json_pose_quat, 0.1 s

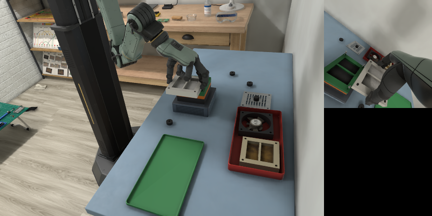R 531 -161 177, 1 0 -100, 99 13 1, 106, tips 20 -7 148, 30 119 151, 8 118 150, -13 52 68. Camera 876 -818 623, -46 66 -60, 86 50 -12
{"arm": {"position": [0.531, -0.161, 0.177], "rotation": [0.006, 0.658, 0.753, 0.004], "gripper": 0.106, "thumb": [0.020, -0.007, 0.148], "index": [0.030, 0.119, 0.151], "middle": [0.008, 0.118, 0.150], "ring": [-0.013, 0.052, 0.068]}}

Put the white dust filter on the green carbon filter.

{"arm": {"position": [0.522, -0.109, 0.176], "rotation": [0.003, 0.656, 0.755, 0.006], "gripper": 0.091, "thumb": [0.022, 0.033, 0.149], "index": [0.029, 0.104, 0.154], "middle": [0.008, 0.102, 0.150]}}
